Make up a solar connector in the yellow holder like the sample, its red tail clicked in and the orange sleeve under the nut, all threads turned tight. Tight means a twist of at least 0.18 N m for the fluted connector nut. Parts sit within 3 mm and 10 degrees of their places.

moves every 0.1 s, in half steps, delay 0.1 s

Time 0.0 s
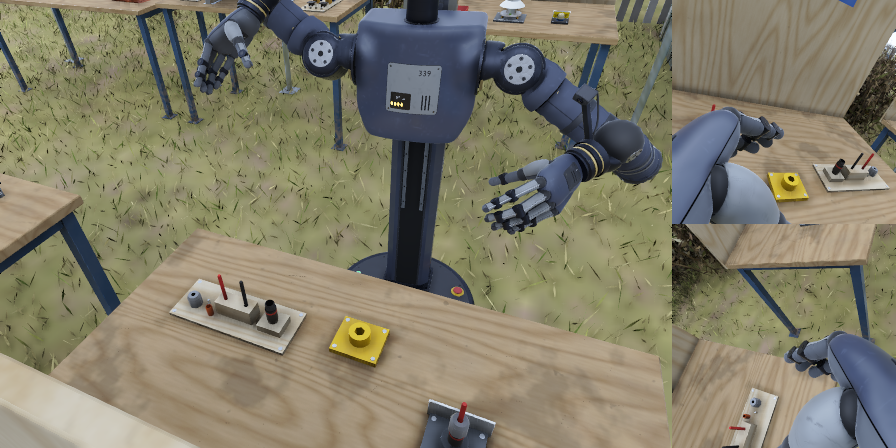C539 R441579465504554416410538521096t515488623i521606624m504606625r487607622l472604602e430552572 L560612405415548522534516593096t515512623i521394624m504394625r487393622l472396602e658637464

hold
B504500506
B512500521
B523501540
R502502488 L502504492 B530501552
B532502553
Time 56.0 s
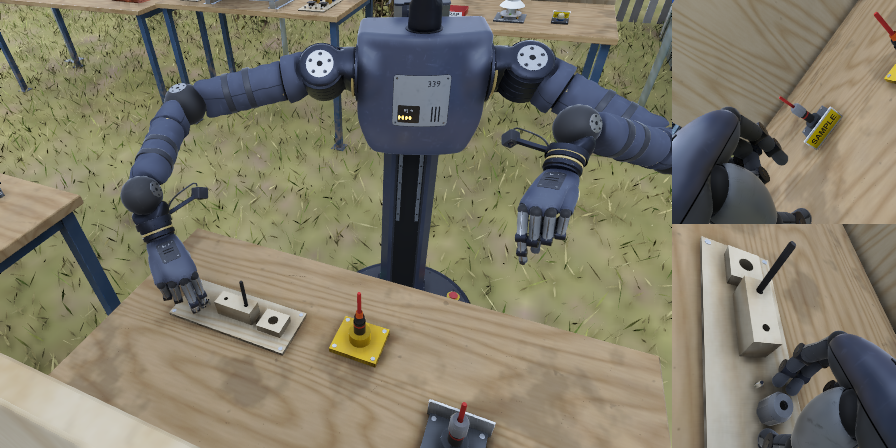C539 R420669404501600501554500416039t515520624i523573625m506574625r490540566l479539560e406609501 L574630388495593464564531570028t515483625i515424625m506457574r490460566l479461559e662621449

hold
Rt500504500i500496500m500496500
Rt500512500i500489500m500489500
Rt500508499i500496499m500497499r500500499l500500499
Rt500501500i500498500m500498500r499500500l501500500
Rt500499500i500499500m500498500
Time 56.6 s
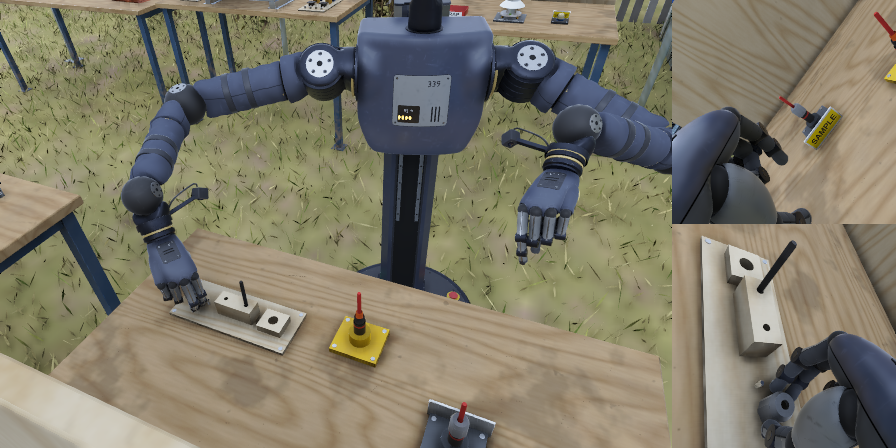C539 R420669404500600501554500416024t515528624i524567625m506567625r490540566l479539559e406610501 L574630388495593464564531570028t515483625i515424625m506457574r490460566l479461559e662621449

Rt501513497i499491498m500492498r500500499l500500499
Rt503527491i498485496m500486495r500500497l500500497
Rt500499500i500501500m500501500r501500500l500500501
Rt500510497i499494498m500495498r500500499l501500500
Rt502523492i498487496m499488496r500501498l500501498
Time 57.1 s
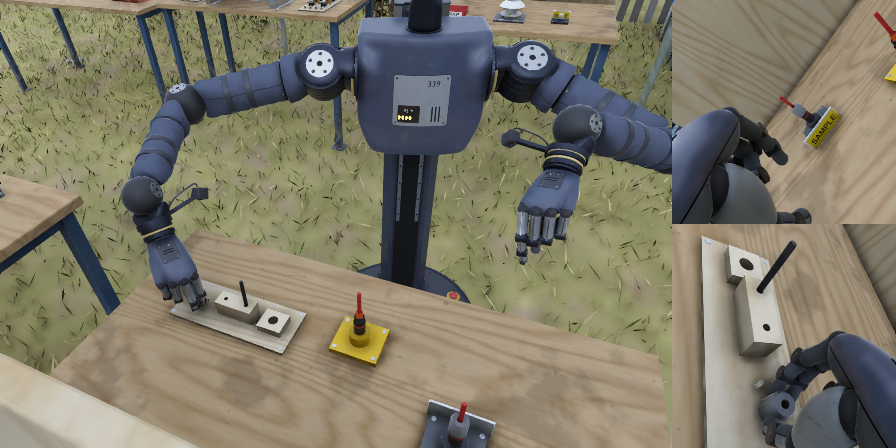C539 R420669404500600500554500416021t516529624i523565625m506565624r490540565l479539559e406609501 L574630388495593464564531570028t515483625i515424625m506457574r490460566l479461559e662621449

R500496500t503533486i498483494m499484493r500500497l501500497
R500484500r500500497l501500497
R502466501500496500500t503532486i498483494m500484493r500500497l501500498e498484501
R513448498500484500500l500500498
R525436493500470500500t503530488m500485494r500500497l500500498
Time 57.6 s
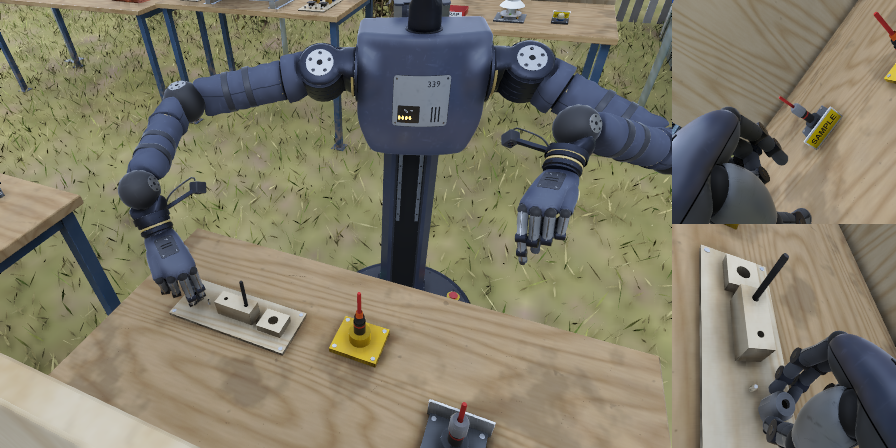C539 R420665404500600500555500416017t516531623i524563625m505563624r490540561l479540555e406608501 L573630388495593464564531570028t515483625i515424625m506457574r490460566l479461559e662621449

R541436487500458500500t503528489i497485495m500486494l500500498
R558438482500450500500t502526490i498486496m500487495r500501497l500501498
R569444479500444500500t502523491i498488496m501489495l500501498
R574450476500444500500t501521493i498488496m501490496
R578458476500446500500t501518494i498490497m500491496r499501499l500501499
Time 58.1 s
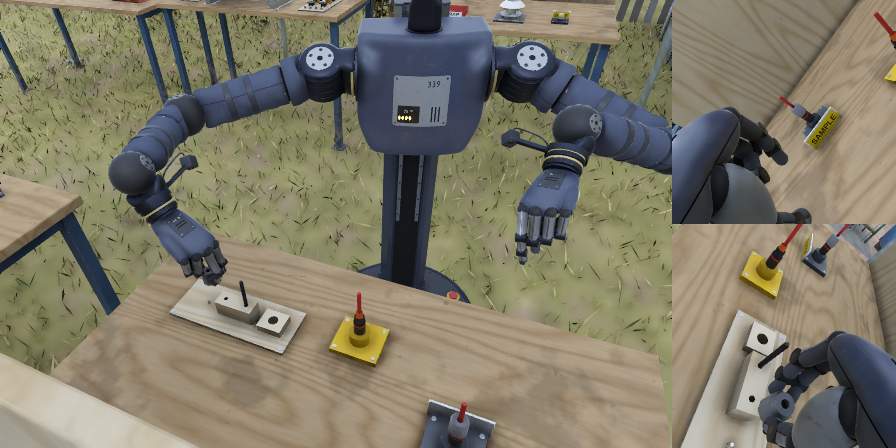C539 R433649400500600500583500444018t516531623i524563625m505563625r490541557l479541552e408611489 L573630388495593464564531570028t515483625i515424625m506457574r490460566l479461559e662621449

R580464476500444500500t501517495m500491497
R581468474502444501500t501517495i498491497m500492497r499501499
R583470475502446501500r500502499e545492411
R585474473500446500500t501518494
R585476475500446500500t501519493m500491496
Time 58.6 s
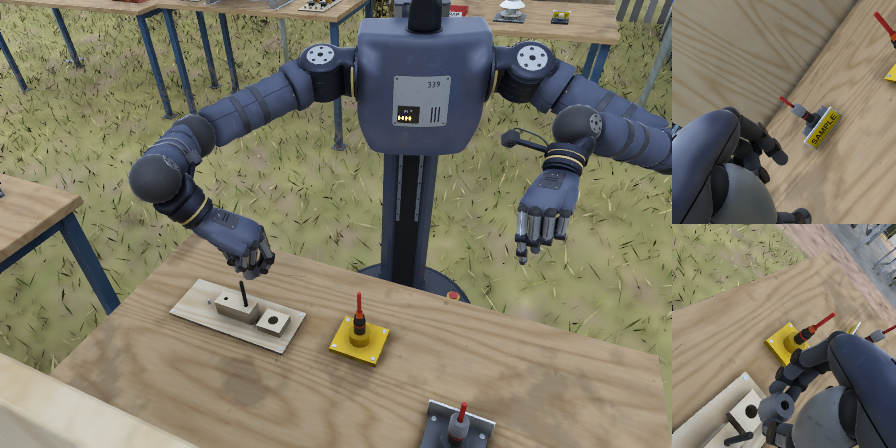C539 R457638393500600500600500498019t515530624i523563625m506563625r490543556l478542551e418612465 L574630388496593464564530570028t515483625i515424625m506457574r490460566l479461559e662621449

R585480473500446500500t501520493i499490497
R585482473500444500500e569472425
R587484474500444500500t502522493i499489497m499490496e572456428
R587486474500446500500e576448435
R587492474500446500500e585442438 Le500500500
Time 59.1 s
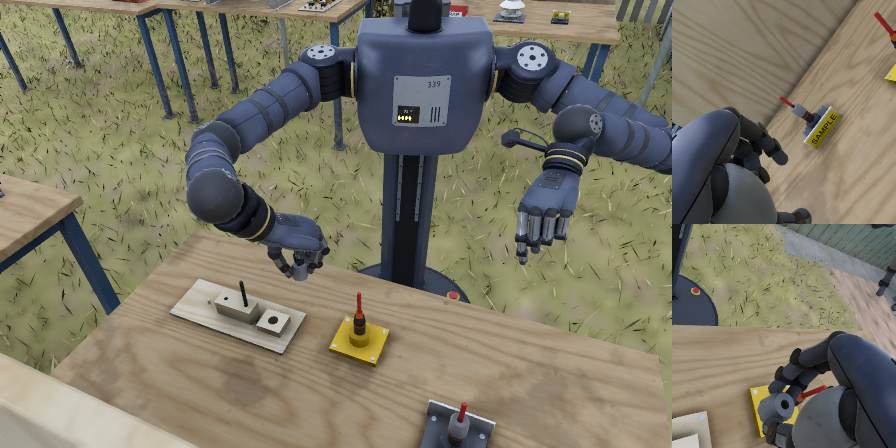C539 R480633386500600500588500548018t515530624i524563625m506564625r490543556l478542551e436606444 L574630388496593464564531570028t515483625i515424625m506457574r490460566l479461559e662621449

R585494473498446499500t501520493e594448443 Le500502500
R578500476498452499500e596460452 Le500500500
R566506480500458500500t501518494i498490497m500491497e595472462
R544512486500468500500e571484478
R526514491498480499500t501517494e544490486
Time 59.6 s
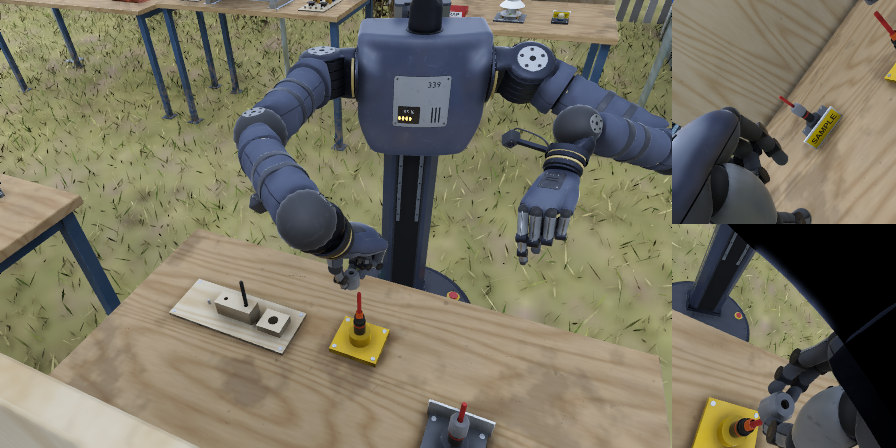C539 R501633380500600500558500582018t515530624i524563625m506564625r490543556l478542551e462594430 L574630388495593464564531570028t515483625i515424625m506457574r490460566l479461559e662621449

R509510497498490501500
R502504501t501516495i498491497
Rm500492497
hold
R500502500
R498512499
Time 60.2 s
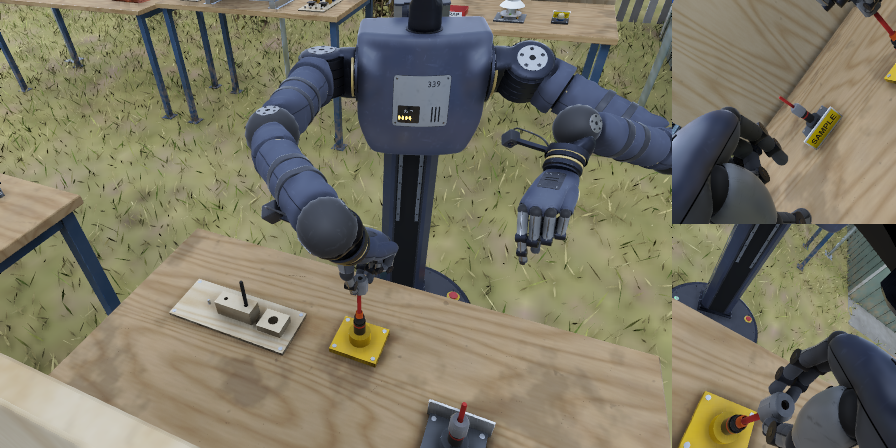C539 R503635379499600499552501585019t515530624i524563625m506564625r490543556l478542551e467593428 L574630388495593464564531570028t515483625i515424625m506457574r490460566l479461559e662621449

R496522499
R496528499
R498530499
R500526500
R500522500
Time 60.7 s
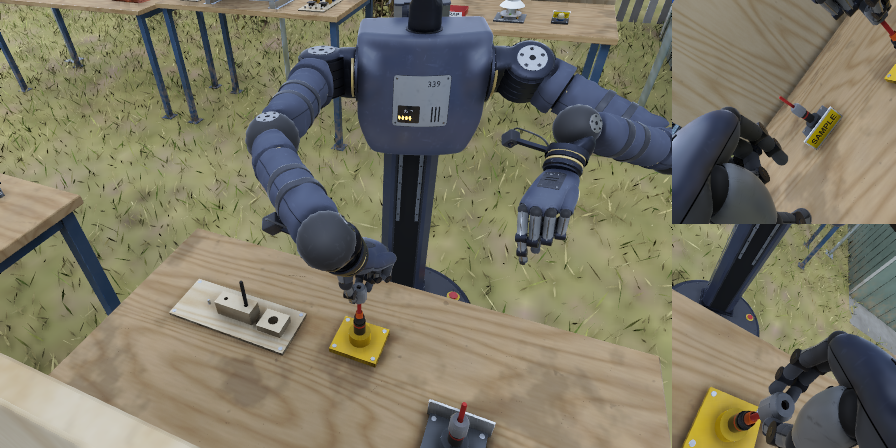C539 R502640379499600500552501585019t515530624i524563625m506564625r490543556l478542551e467596428 L574630388495593464564531570028t515483625i515424625m506457574r490460566l479461559e662621449

R500524500
R499526502
R500528500
R500528500
R502526501
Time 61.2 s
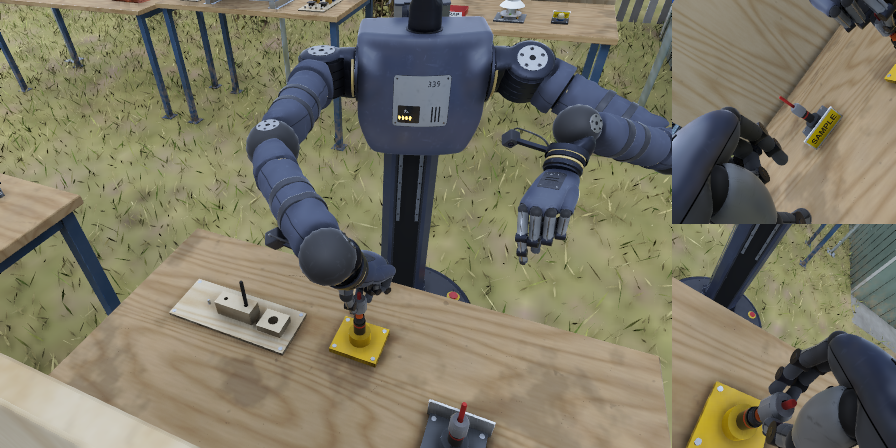C539 R502647379499600499552501585019t515530624i524563625m506564625r490543556l478542551e467599428 L574630388495593464564531570028t515483625i515424625m506457574r490460566l479461559e662621449

R501520502
R499516502
R500512500
R500506500
R500504500
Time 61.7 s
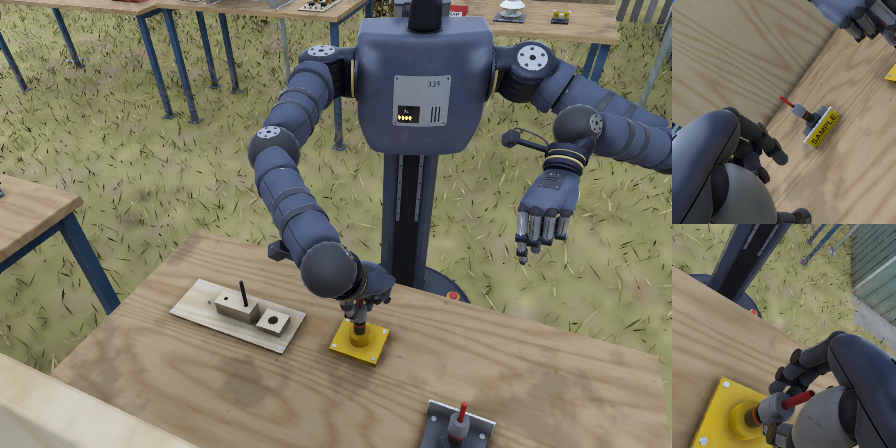C539 R502653379499600499552501585019t515530624i524563625m506563625r490543556l478542551e467602428 L574630388495593464564531570028t515483625i515424625m506457574r490460566l479461559e662621449

Rt501518494m500491496
hold
R500504500500506500500
R500504500500544500500t501519494i498490497e452502515
R500504500501586498500t502520493
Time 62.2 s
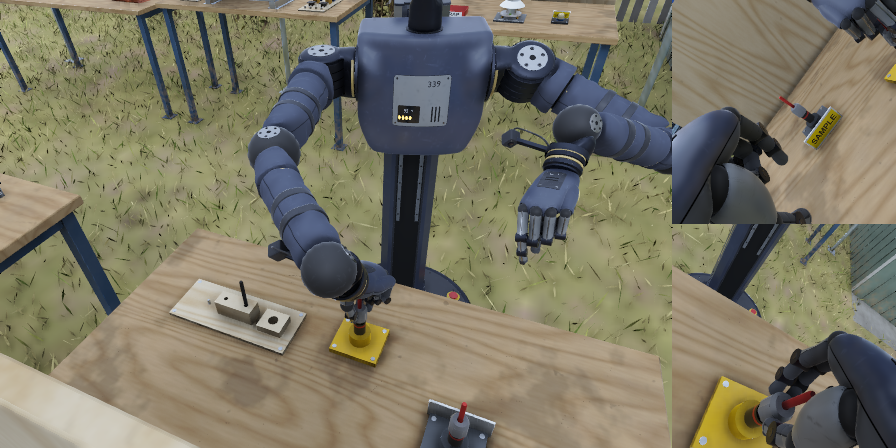C539 R503653379499600499554501584018t515530624i524563625m506563625r490543556l478542551e466602429 L574630388495593464564531570028t515483625i515424625m506457574r490460566l479461559e662621449

R498504501501606498500t502521493e388514548
R498504501501608498500
R500502500501610498500e401498560
R502502499499608498500
R502502499499600498500e432474553
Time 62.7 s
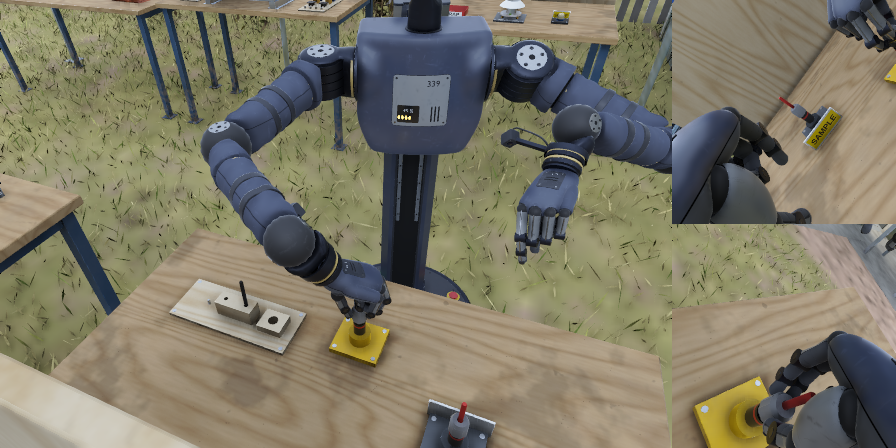C539 R502653379499600500598501521018t515530624i523563625m506563625r490543556l478542551e441604441 L573629389495593464564531570028t515483625i515424625m506457574r490460566l479461559e662621449

R502502501499590498500
R502502499499582498500e469460528
R502502499501574498500
R501502498500570500500e496454507
R501502498500572500500
